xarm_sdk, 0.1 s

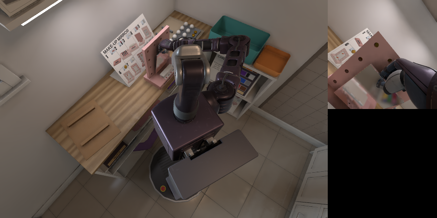R 589 -186 1035, 38 8 -92, 80 47 37, 0, tips 13 33 103, 20 45 106, 4 45 105, -9 36 47, -18 35 43. Base. Camera -110 130 1817, 40 -17 -90, -46 -89 -4
arm.set_servo_cartesian([589.1, -186.2, 1035.2, 158.1, 6.4, 118.0])
arm.set_gripper_position(0)
arm.move_thumb(12.5, 33.4, 103.2)
arm.move_index(20.0, 45.0, 105.8)
arm.move_middle(4.1, 44.5, 104.6)
arm.move_ring(-8.9, 36.0, 47.1)
arm.move_little(-18.3, 34.8, 42.8)
base.move(0.0, 0.0, 0.0)

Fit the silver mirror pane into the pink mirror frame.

arm.set_servo_cartesian([591.2, -184.6, 1036.6, 157.9, 6.5, 118.0])
arm.move_thumb(17.1, 64.0, 85.0)
arm.move_index(15.5, 26.9, 96.8)
arm.move_middle(4.3, 29.4, 95.4)
arm.move_ring(-8.6, 35.8, 46.9)
arm.move_little(-18.0, 34.9, 42.7)
base.move(-0.1, -0.1, 0.0)
